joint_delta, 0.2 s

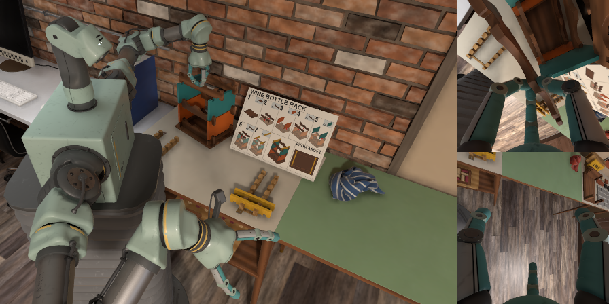R joints 53 81 -24 141 113 -93 137, 407 -306 397, 61 26 -75, 56 -81 18, 142, tips 0 -82 147, 71 41 147, -71 41 147. L joints 118 97 -98 109 -141 139 10, 298 557 326, 2 2 -100, 64 77 3, 6, tips 0 15 145, 5 -7 143, -5 -7 142. Torso joints 496. Base. Camera 323 -710 1020, 7 76 -64, 100 -4 6

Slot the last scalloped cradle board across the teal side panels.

R498500500500498502499500 L451535535430472478373511t500476484i477517480m522517481 T501 B500500500
